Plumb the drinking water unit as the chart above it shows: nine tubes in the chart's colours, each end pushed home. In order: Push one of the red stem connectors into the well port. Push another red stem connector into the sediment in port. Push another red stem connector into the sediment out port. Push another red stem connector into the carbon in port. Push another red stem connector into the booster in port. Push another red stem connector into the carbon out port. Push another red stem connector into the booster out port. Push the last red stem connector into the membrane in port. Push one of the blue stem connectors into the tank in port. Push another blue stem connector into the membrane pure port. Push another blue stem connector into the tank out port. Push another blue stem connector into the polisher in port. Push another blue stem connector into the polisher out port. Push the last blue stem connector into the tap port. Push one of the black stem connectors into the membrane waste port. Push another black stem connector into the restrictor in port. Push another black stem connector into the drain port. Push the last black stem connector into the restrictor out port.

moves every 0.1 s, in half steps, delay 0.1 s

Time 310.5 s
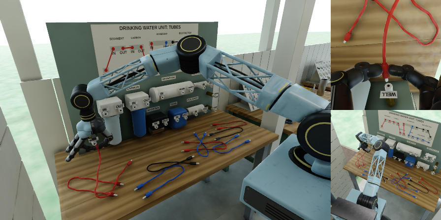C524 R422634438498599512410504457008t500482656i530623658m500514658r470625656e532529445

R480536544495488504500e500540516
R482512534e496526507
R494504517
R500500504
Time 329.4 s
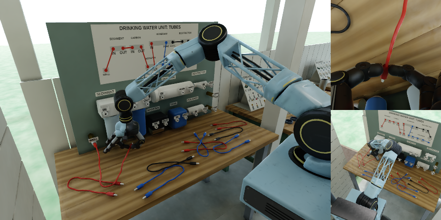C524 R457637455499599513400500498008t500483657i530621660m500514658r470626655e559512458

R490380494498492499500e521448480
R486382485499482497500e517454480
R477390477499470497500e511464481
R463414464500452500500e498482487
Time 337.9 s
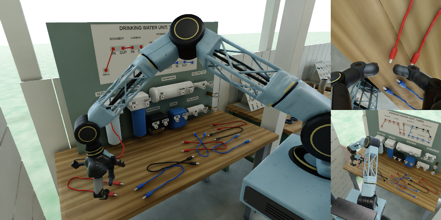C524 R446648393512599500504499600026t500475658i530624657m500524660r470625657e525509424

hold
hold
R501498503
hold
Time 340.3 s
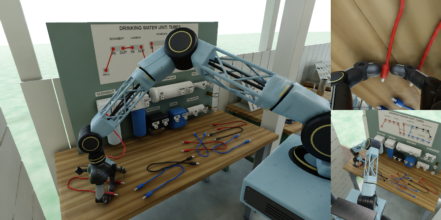C524 R443661397511599499507500600013t500480658i530625657m500517660r470625657e521519426

R502504504t500506496i500495504m500488493r500495505
Rt500512493i500493506m500480488r500493506
Rt500515492i500493506m500477485r500493506
Rt500514492i500492506m500478486r500492506
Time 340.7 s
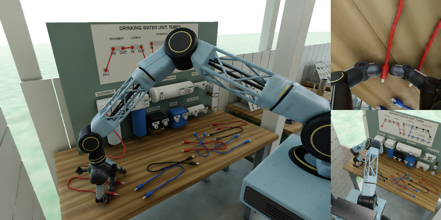C524 R444661398511599500507500600009t500481656i530623658m500514658r470621660e521519426

Rt500515492m500477486r500492506
R501502498t500515492i500492506r500492506
R502502497r500492505
Ri500492506r500492505
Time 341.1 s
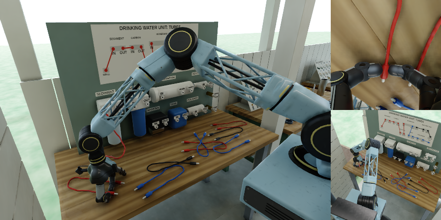C524 R444661398511599501507499600008t500482656i530621660m500514658r470614666e521519425

Rm500476486r500492505
Ri500508493r500511492
Ri500511490r500514489
Ri500511490r500514488
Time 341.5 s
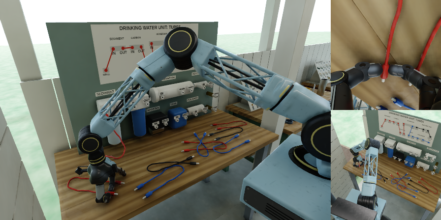C524 R444661398512599501507498600008t500482657i530623658m500514659r470616664e520519425

Rr500512489
Ri500499501r500504496
R502502501i500496504r500501500
hold
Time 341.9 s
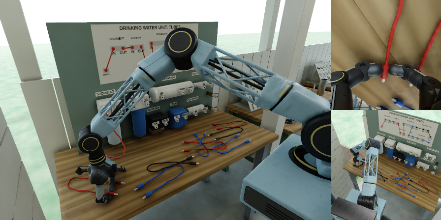C524 R444661398511599500507500600008t500482656i530630652m500514659r470628653e521519426

hold
hold
hold
R502482480
R503462457500498500500
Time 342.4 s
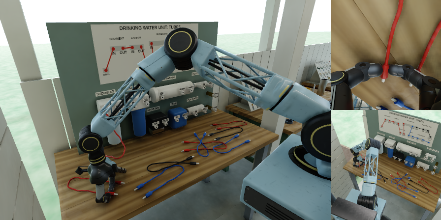C524 R444661398511599499507500600008t500482657i530627654m500514659r470626656e521518425

R499434443503486499500e503458469
R495420446505474499500e504456467
R489406456508458498500e509450466
R487400467510446499500e512450468
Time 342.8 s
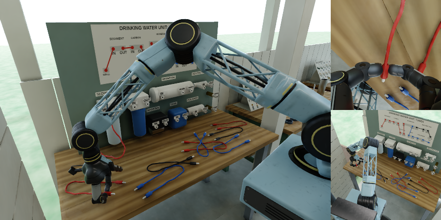C524 R443650388511599502498498600008t500482657i530627654m500514659r470626656e522512421

R482396480512436500500e517450473
R481398489511432502500e522450478
R480402495512430503500e528450484
R481406500511430505500e533450492
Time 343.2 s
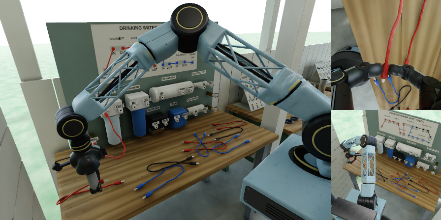C524 R440629384507599514457491590008t500482657i530627654m500514659r470626656e525501415

R484408507510430506500e542450504
R488412516508430507500e552452515
R493416526505430508500e561456530
R495422535504428509500e567462543
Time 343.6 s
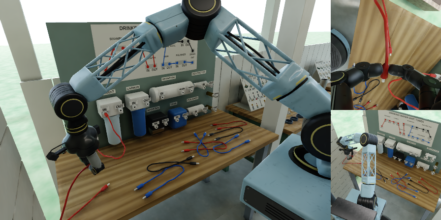C524 R436611385494598521420483557008t500482657i530627654m500514659r470626656e533491415

R502430548500430507500e574472559
R510440557499432506500e579486571
R516452570495436504500e580500581
R522462579495440501500e577516589
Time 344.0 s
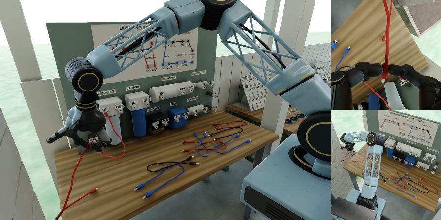C524 R436595395478596514403477505008t500482657i530627654m500514659r470626656e552485430

R527474591494442499500e573532596
R530484605495444497500e570546596
R534496617496450495500e566552592
R538506619499460495500e560552578
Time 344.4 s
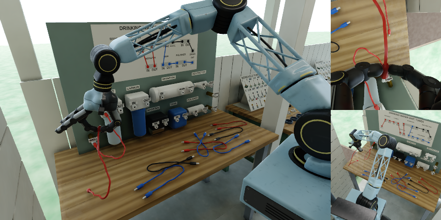C524 R441590411475597503407477471008t500482657i530627654m500514659r470626656e563490444

R537516616500468496500e552546564
R536524611505476496500e544540550
R534530610507484497500e536534541
R530532605507488497500e531530533
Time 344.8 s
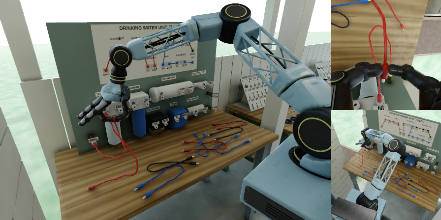C524 R448592434478597497417479448008t500482657i530627654m500514659r470626656e574499458

R528532601507492497500e526526527
R521530597507492497500e519526523
R508522587507494497500e507526519
R494514569e494526513
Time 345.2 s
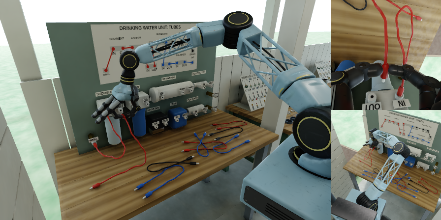C524 R454599457480598500421484441008t500482657i530627654m500514659r470626656e580507466

R487506548e489520507
R492502525
hold
hold
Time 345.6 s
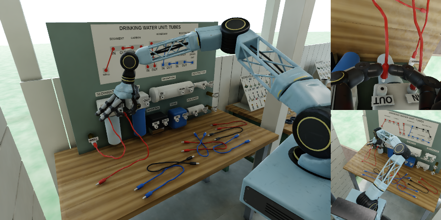C524 R452601466480598501421485440008t500482657i530627654m500514659r470626656e579510467

R499500497
hold
hold
R492500509505500503500
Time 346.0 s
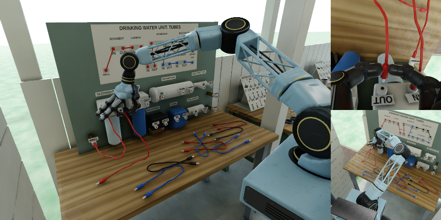C524 R452601466480598501421485440008t500482657i530627654m500514659r470626656e579510467

R486500519509502505500
R484502523
R487500518
R491500515502500501500
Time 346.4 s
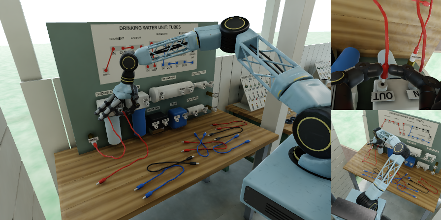C524 R449601469478597505421485440008t500482657i530627654m500514659r470626656e577510466

R492498514
hold
hold
R500500500
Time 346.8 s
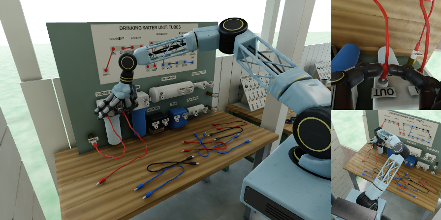C524 R448601471478597506421486440008t500482657i530627654m500514659r470626656e577510466

hold
hold
R497496505501500503500
R495494509502500504500
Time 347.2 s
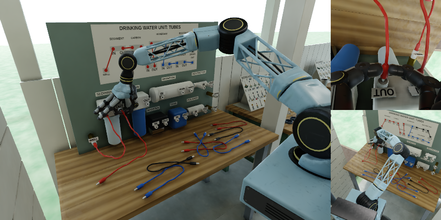C524 R448601471478597506421485440008t500482657i530627654m500514659r470626656e577510466

R494494513505500503500
R491498515
R491498518503502502500e498508503
R490498520e500508504
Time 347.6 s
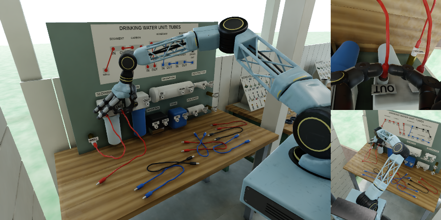C524 R447600473476597508421486440008t500482657i530627654m500514659r470626656e577509465

hold
R494500513502500501500
hold
hold
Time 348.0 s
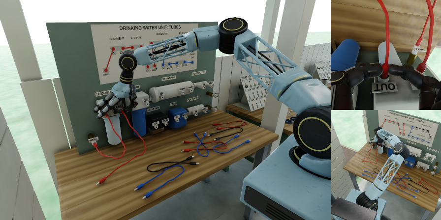C524 R446600474475596509421485440008t500482657i530627654m500514659r470626656e577510466

R500498504
R504498498
R504500498
hold
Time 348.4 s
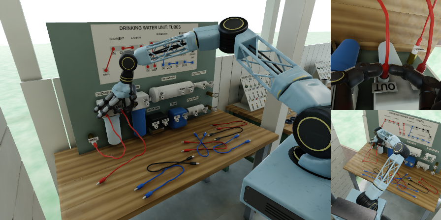C524 R447600474475596510421485440008t500482657i530627654m500514659r470626656e577509466

R501498498
R501498498
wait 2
Rt500509495i500499501m500485492r500501500
Rt500502499i500499500m500497499
Rt500499500i500500499m500499500
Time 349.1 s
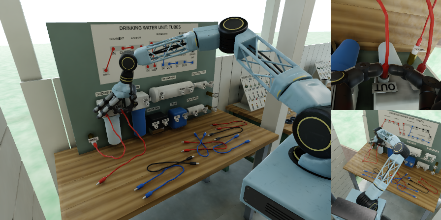C524 R447600474475596509421485440008t500482657i530627654m500514660r470626656e577509466

Ri500501499m500500499
Rt500499499m500500499
Ri500501500m500500499
Rt500496499m500503499
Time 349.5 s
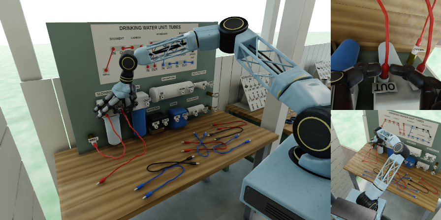C524 R447600474475596509421485440012t500480657i530628654m500516660r470626656e577509466

Rt500492501i500498502m500508500r500499501
Rm500509500
Rt500497501i500498502m500505501
R502500501i500499501
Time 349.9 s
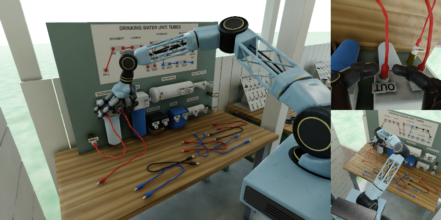C524 R447600474475596509421485440026t500474658i530626656m500523660r470625656e577509466

hold
Ri500499501
hold
hold
R513484482
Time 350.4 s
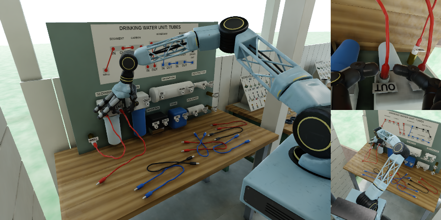C524 R447600474475596510421485440026t500474658i530625657m500524660r470625657e577509466

R524468461500496500500
R526462434499484497500e522472490
R517472414500470493500e506488494
R497494400500454488500e480508498
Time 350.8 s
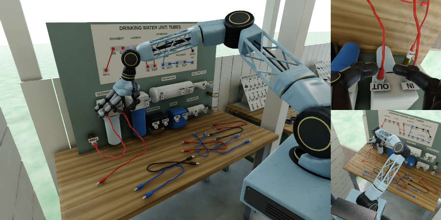C524 R451594462476597507427487432026t500474658i530625657m500524660r470625657e581504464

R485508393501444487500e455520496
R475522391501440487500e440530494
R471528394502440485500e432532489
R468532394504440486500e422534483
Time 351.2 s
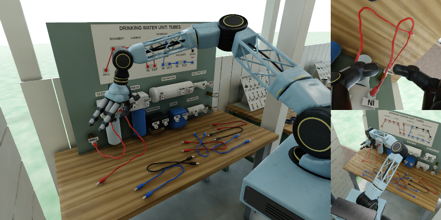C524 R448597443482598501455493411026t500474658i530625657m500524660r470625657e574507463

R466538398506442487500e417536478
R463554410506444490500e417544478
R462570421505444491500e421554480
R461588441504444493500e425566485
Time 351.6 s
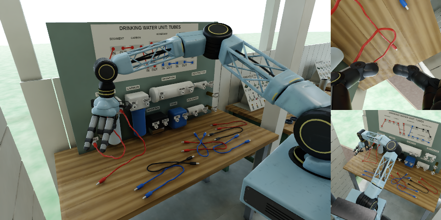C524 R441608422491600500499499400026t500474658i530625657m500524660r470625657e554517458

R462596458504444493500e431574486
R463602476501448494500e437578488
R465602484501452494500e444580487
R470598489502458497500e452572487
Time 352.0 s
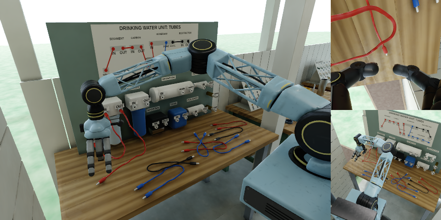C524 R433628415497600499536500407026t500474658i530625657m500524660r470625657e541533455

R476592490502464497500e459566487
R484576492501476498500e471550490
R490562497502486501500e483536494
R497536501e493522500
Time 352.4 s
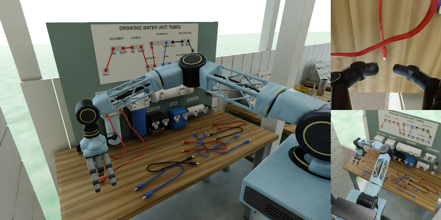C524 R429643414500600499553499415026t500474658i530625657m500524660r470625657e535543453

Re499506502
hold
R502498501500500500500
hold
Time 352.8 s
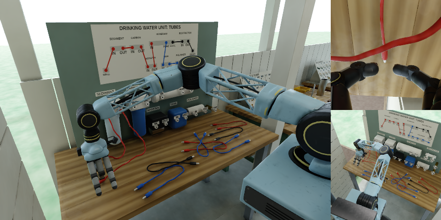C524 R429646414499600500554500416026t500474658i530625657m500524660r470625657e534545453

hold
R502508501502516497500
R504518505503530495500
R506526506502540492500
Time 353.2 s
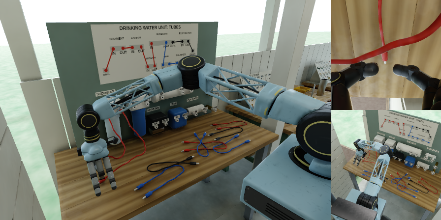C524 R429647414500600500548500412026t500474658i530625657m500524660r470625657e533545453

R509528508502542492500e487510490
R509534508502538492500e486518492
R507540504501528494500e487526494
R505540503500516496500
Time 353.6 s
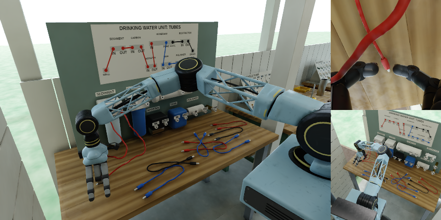C524 R431655416506600501521499402026t500474658i530625657m500524660r470625657e530548450

R504534500
R502520501
hold
R500500500
